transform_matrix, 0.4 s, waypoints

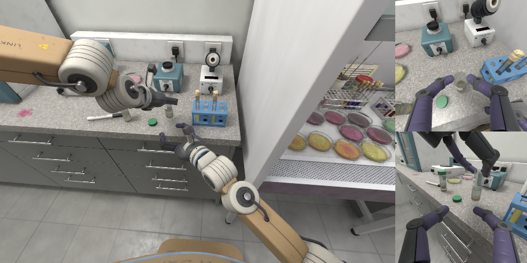R 456 127 54, 71 67 -21, 68 -73 0, 47, tips 0 -32 146, 0 32 147. L 546 152 116, 75 -18 -63, -24 -97 0, 23, tips 0 19 145, 0 -21 146. Camera 97 8 481, 65 5 -76, 8 -100 0
right matrix: 0.154 0.683 0.714 0.456 0.145 -0.731 0.667 0.127 0.977 0.000 -0.211 0.054; gripper: 0.047; thumb: 0.000 -0.032 0.146; index: 0.000 0.032 0.147
left matrix: 0.614 -0.237 0.753 0.546 -0.151 -0.972 -0.182 0.152 0.775 -0.002 -0.632 0.116; gripper: 0.023; thumb: 0.000 0.019 0.145; index: 0.000 -0.021 0.146

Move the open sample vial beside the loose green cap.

right matrix: 0.155 0.682 0.715 0.456 0.144 -0.731 0.667 0.127 0.977 0.000 -0.212 0.054
left matrix: 0.617 -0.245 0.748 0.496 -0.160 -0.969 -0.186 0.164 0.770 -0.005 -0.638 0.102; gripper: 0.008; thumb: 0.000 0.011 0.142; index: 0.000 -0.008 0.142
